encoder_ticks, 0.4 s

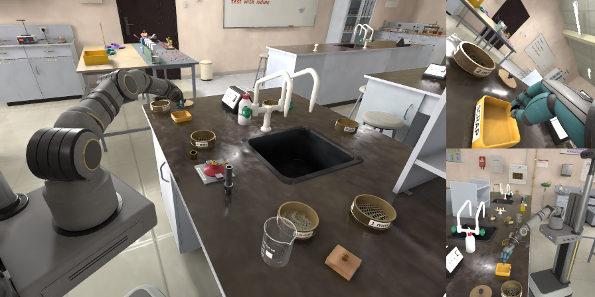R joints -37 71 -21 45 52 13 -34, 682 358 66, 30 16 -94, 82 46 34, 0, tips 13 33 104, 21 48 106, 5 43 105. Torso joints 570. Camera -61 -490 503, 68 52 -52, 62 -78 2
1626,2852,1813,2555,2636,2191,1657,0,13,33,104,21,48,106,5,43,105,570

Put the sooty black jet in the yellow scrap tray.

1635,2909,1812,2500,2635,2185,1669,0,15,47,99,17,34,100,5,43,105,570
